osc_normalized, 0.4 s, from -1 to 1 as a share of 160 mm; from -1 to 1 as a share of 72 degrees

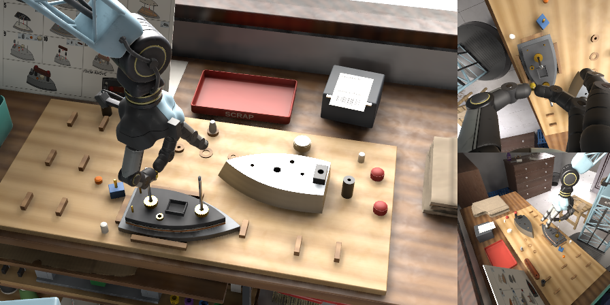R 480 -249 170, 1 -1 -100, 80 -61 2, 4, tips 0 -17 158, 30 94 176, 0 11 160, -30 106 172. Base. Camera -401 -324 1088, 71 -5 -71, -8 -100 -2

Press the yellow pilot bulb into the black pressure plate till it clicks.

[-0.012, -0.003, -0.386, 0.003, 0.000, 0.004, 1.00, 0.000, 0.000, 0.000, 0.000, 0.000, 0.000, 0.000, 0.000, 0.000, 0.000, 0.000, 0.000, 0.000, 0.000, 0.000]
